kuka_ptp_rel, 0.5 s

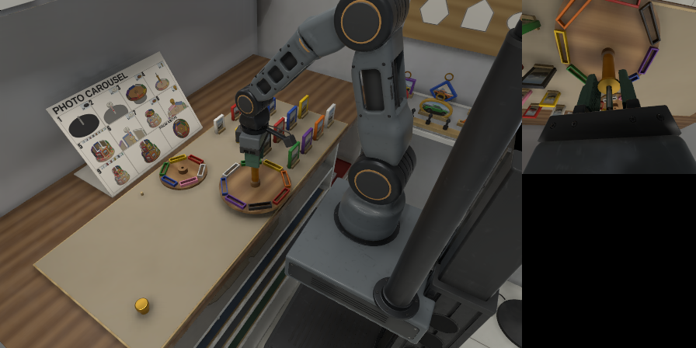R joints 3 10 131 2 39 160, 392 -10 143, 1 2 -100, -28 96 2, 31. Torso joints 543. Base. Camera -9 590 770, 39 -61 -69, -85 -53 -1

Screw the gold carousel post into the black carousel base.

PTP_REL {A1 -0.05, A2 -0.02, A3 0.02, A4 -0.02, A5 0.02, A6 -0.18}
GRIP(41.2)
